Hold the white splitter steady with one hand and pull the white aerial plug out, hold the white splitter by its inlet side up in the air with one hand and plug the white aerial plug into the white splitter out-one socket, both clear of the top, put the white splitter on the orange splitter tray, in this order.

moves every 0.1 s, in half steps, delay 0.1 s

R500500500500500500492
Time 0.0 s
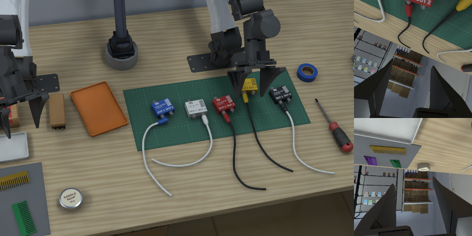C554 R419814465533561427579525556075 L570815501512560421596513525075

R520500509503490507500
R553502522505474518500
R592500539507454532500
R624498553510436543500
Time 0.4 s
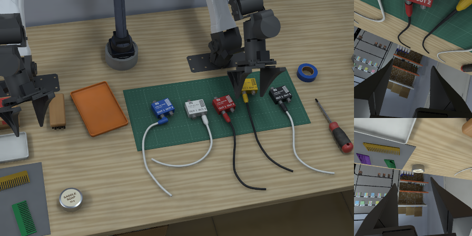C554 R428814468537565434567531567067 L570815501512560421596513525075

R646500563508426549500
R654506569505422549500
R649512570502420550500
R642516565498420552500
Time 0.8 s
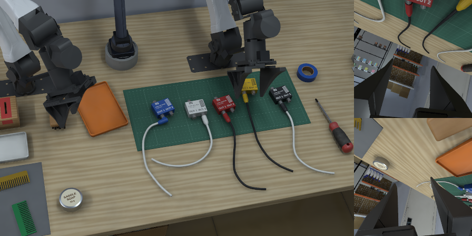C554 R457815479542579456518541590067 L570815501512560421596513525075

R637522562496418553500
R638528557492416550500
R639528556491416549500
R643526556486414549500
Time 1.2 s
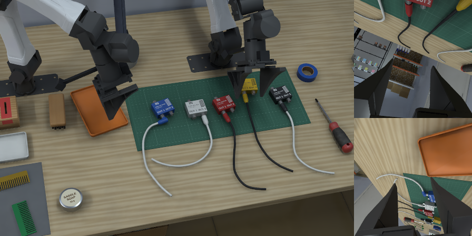C554 R484819490535590474457540581067 L570815501512560421596513525075

R644524559485412548500
R639524563483412546500
R636528563481410545500
R633536561479408546500
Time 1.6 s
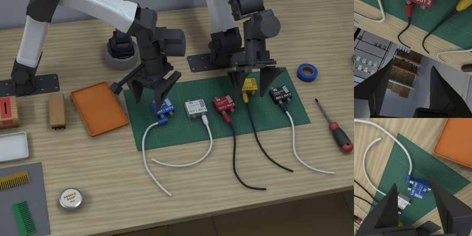C554 R511823501521596480412528539067 L570815501512560421596513525075

R621538553478410543500
R603536544480420537500
R582528532484436530500
R565524525487452523500
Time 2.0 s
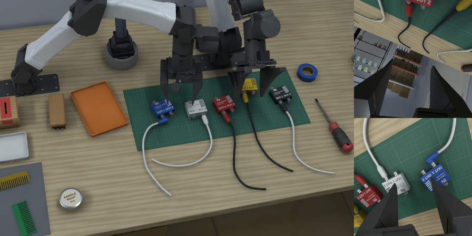C554 R533830511509597476402505483067 L570815501512560421596513525075

R542518516491468513500
R519510508496484507500
R506504502
hold
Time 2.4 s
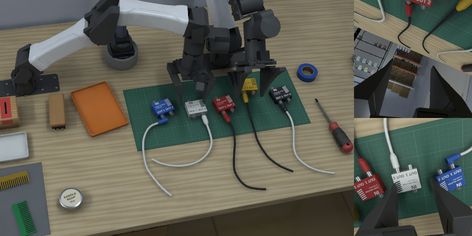C554 R537831512508596474404501473067 L570815501512560421596513525075

L500500500500500500460
R505504506503498499500 L500500500500500500460
R514510519509496497500 L500500500500500500465
R515522525513494495500
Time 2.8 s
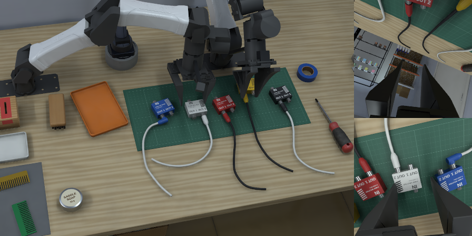C554 R538832514509597476404502472067 L570815501512560421596513525027

R509534518514494493500
R504536512513496495500 L498502492505502503500
R502528508511496495500 L495502479512504508500
R502518504 L489504466521508512500
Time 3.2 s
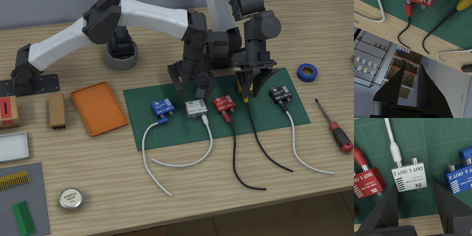C554 R539838516513598484405508471067 L570815499510563423596514524027

R502508501504498498460 L483508457529512517500
R503500499501498498460 L477512455534512521500
R503500499501498498460 L470516458536512522500
R499502502500500500490 L464518464538510523500
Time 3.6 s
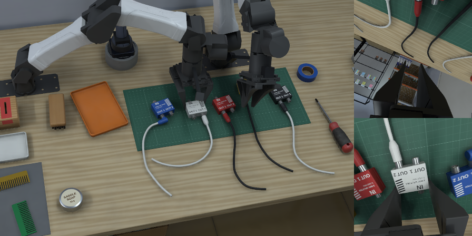C554 R539839516514598486405509470055 L567817491498577436596519519027

R499502502500500500490 L458518469539510524500
R500500500502500497490 L454520476539508524500
R500498500505500489500 L450522481540506527500
R498498503508500481500 L452524489540506523500
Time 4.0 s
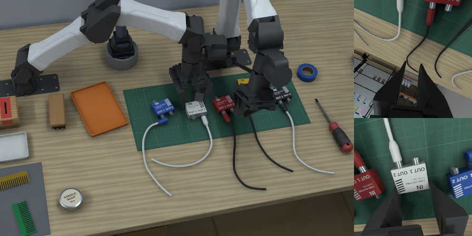C554 R539839516518597486405513470054 L559822485481590460594528518027

R495500504512500475500 L455526496540508520500
R494504505514498473500 L456528504541508518500
R493508507513498477500 L456530511542510516500
R493512507510498485500 L459530521543508515500
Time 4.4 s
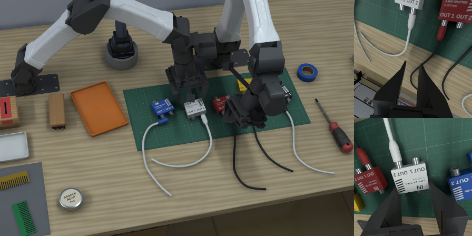C554 R539837516533594490409529472054 L553826486471594482592532520027

L460530531541508514500
R494516508 L464528536538508511500
L470524537534506511500
L478520533528504509500
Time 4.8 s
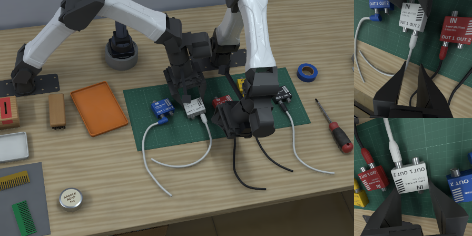C554 R538837516537592491410533472054 L546832492463592509591534524027

L481514528522504507500
L488510518514502505500
hold
L497502505
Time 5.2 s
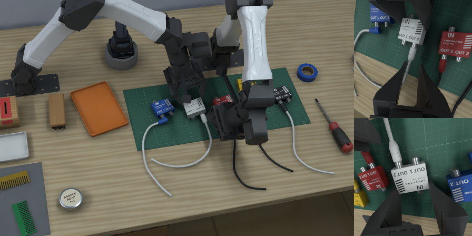C554 R538837516537592491410533472054 L544834495461591517590534526027

hold
hold
L494502505500502500500
L485508512497506501500
L480516511493508503500
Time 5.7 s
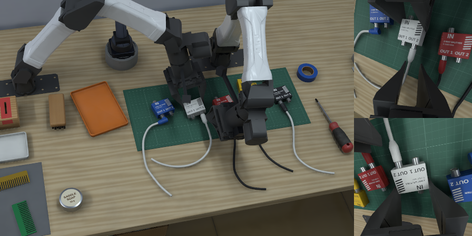C554 R538837516537592491410533472054 L543834496461591517591534525027

L482524509492508502500
L484526506492506502500
L487524505494506501500
L489520502496504502500
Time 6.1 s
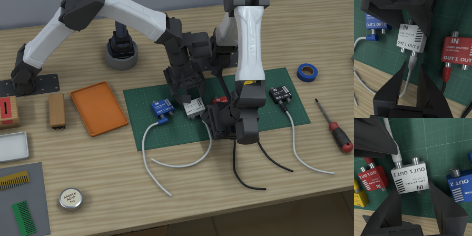C554 R538837516537592491410533472054 L540839498462591515592535519027

L493516500496504502500
L494512498
L496508499
L497504501
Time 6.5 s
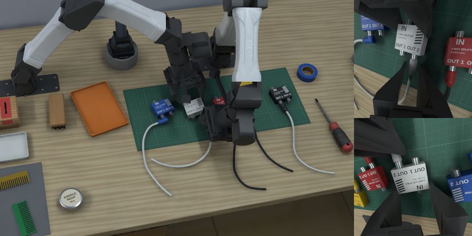C554 R538837516537592491410533472054 L539841498462591514592536517027

hold
L497500501499500502473
hold
hold
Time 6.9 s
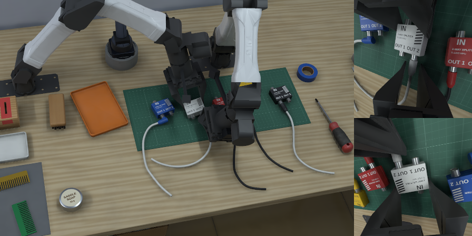C554 R538837516537592491410533472054 L539841498461591514592536517013

L500502500
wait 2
R485524514508498510500 L501502491496500499500
R477532520510496517500 L505504479491500499500
R468542526513496521500 L506506466484500499500
R460548531516494523500 L508508450478500497500
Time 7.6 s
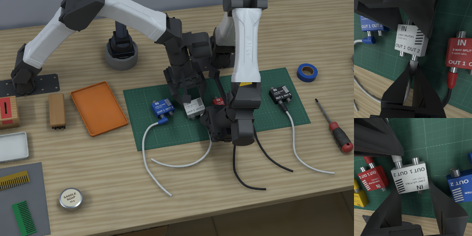C554 R538837516536593492410532471054 L539842497461591513592536517013

R456552536519494525500 L509510436473500496500
R453554541521492526500 L512512421465500495500
R452554545521490526500 L515514411459500496500
R452554549522488527500 L514516401453500495500
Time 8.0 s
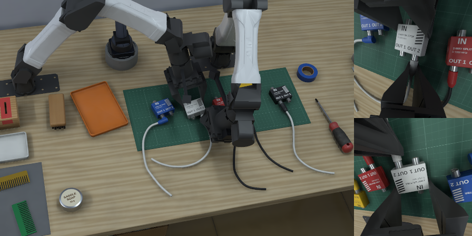C554 R538837517536593492410532472054 L540842496462591513592536517013

R450556553524486529500 L515516392451500493500
R448556554526486530500 L517516383447500493500
R447556556 L517518383447500493500
L511512420463500494500
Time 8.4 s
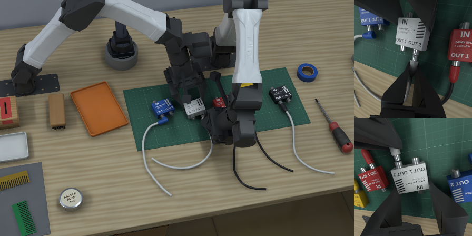C554 R538838517536593492410532469054 L541843487463593500592537512013

R447556553529490529500
hold
L506504477489500498500
hold
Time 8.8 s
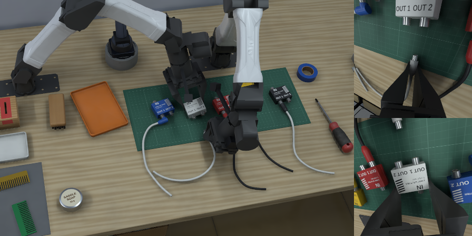C554 R538838518536593492411531467054 L542843483464593493592537510013

R451554551528496526500
R462536537522500517500 L505502479
R478516521515504510500 L504498481
R488492514511506505500 L505482482
R492470509508506503500 L506462487
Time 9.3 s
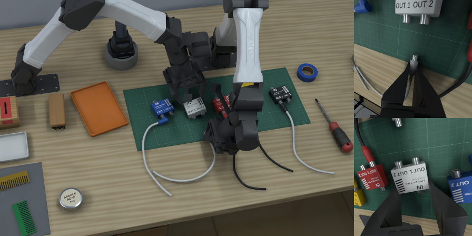C554 R538837517536593491411532469054 L542843482464593492592537509013

R501448503503504499500 L503446492
R503434502502502497500 L501440498
R503428502 L500438500
R498426499501502498500 L496434499501500498500
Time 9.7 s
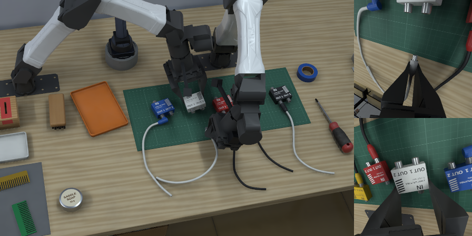C554 R538826517536593491410532471054 L541832481464593490593537508013

R488412497500502500500 L479422505508500503500
R472402495499502504500 L457412514514500507500
R449414490500502507500 L427416525521500512500
R430436482499502509500 L402434530524502514500
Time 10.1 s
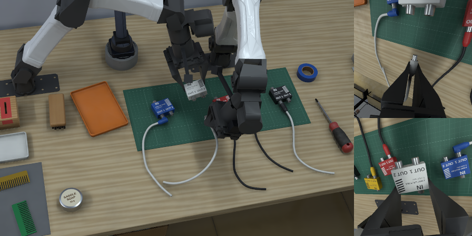C554 R535812517534594491409531471054 L536819482462592495592538510013

R414460478499500509500 L388456523524502514500
R407474473497500508500 L381474508520502513500
R398486469498500506500 L380488496515500510500
R393492469498500506500 L381494490512500508500
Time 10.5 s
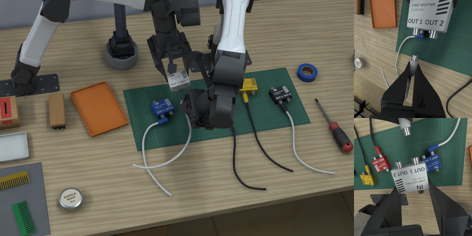C554 R519805513529595490407525472054 L516812485454589507589544514013

R401498471 L394496486509500504500
R416500477 L406496485507500504500
R436498481 L427496487
R454496486 L445496492503500502500
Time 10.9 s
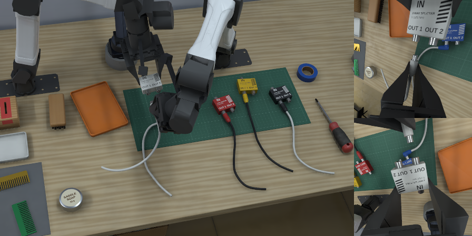C554 R500805507526596490407522472054 L496811482452587511587546516013

R477494491 L469498496
R492496497
L494500501
hold
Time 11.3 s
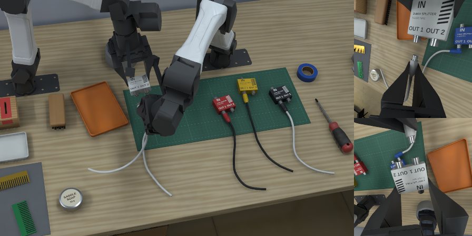C554 R497805506526596490407523472054 L492811481452587512587546516013

hold
L498490511504500501500
L495484518506502502500
L496488524
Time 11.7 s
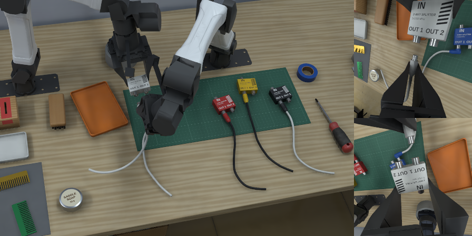C554 R497805506526596490407523472054 L492810483452587514587546516013

L494496523502500501500
L495498518
L495498511
hold
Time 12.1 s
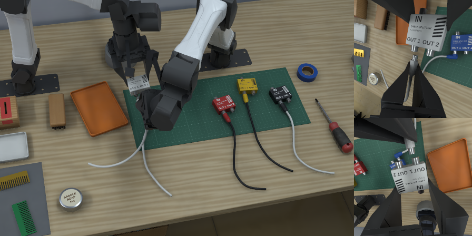C554 R497805506526596490407523472054 L491810486452587515587546516013

L498498503
hold
hold
L495496497
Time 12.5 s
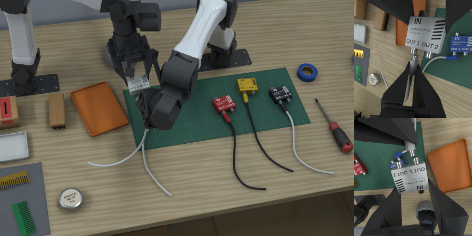C554 R497805506526596490407523472054 L491810486452587515588545517013

L493494493502500501500
L493494493
L494496498500500500500
hold
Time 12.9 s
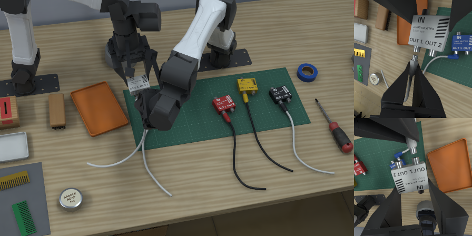C554 R497805506526596490407523472054 L491809485452587515588546516013

L498498503
L501498503
hold
hold
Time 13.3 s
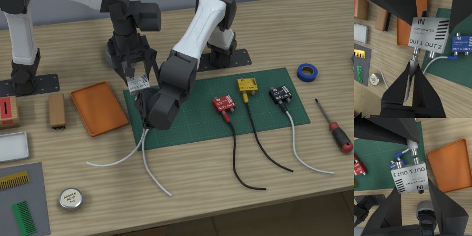C554 R497805506526596490407522472054 L491809485452587515588545516013

hold
L500500500
hold
L499500504
L498498506
L498498511
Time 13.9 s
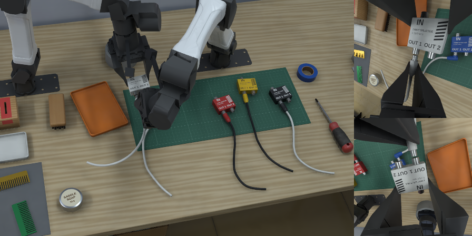C554 R497805506526596490407522472054 L491809486452587515588545516013

L499498512
R500498500 L500498510
hold
hold
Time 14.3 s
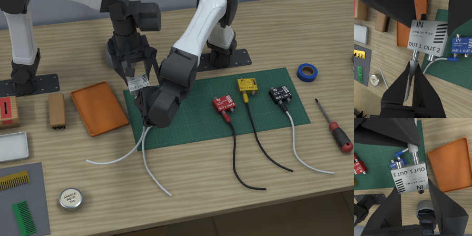C554 R497805506526596490407523472054 L490809487452587514587546516013

hold
R504496491494502498500 L500496517507500500500
R508492484489504495500 L498494528513502502500
R511488476485506494500 L497492539519504501500
R515484467480508491500 L496488548523504501500
R516478458475508488500 L497482558527504504500
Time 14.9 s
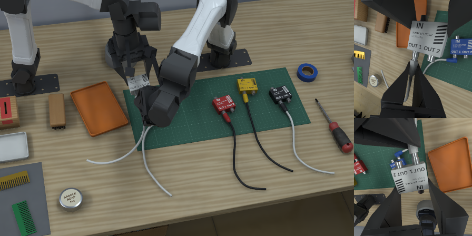C554 R497805506526596489407523473054 L490809488452586516587546517013

R520472449471510483500 L500478568533504505500
R520466441467512480500 L500472575536504508500
R522462435467512478500 L500468582539506510500
R524456429464514475500 L499466587541506511500
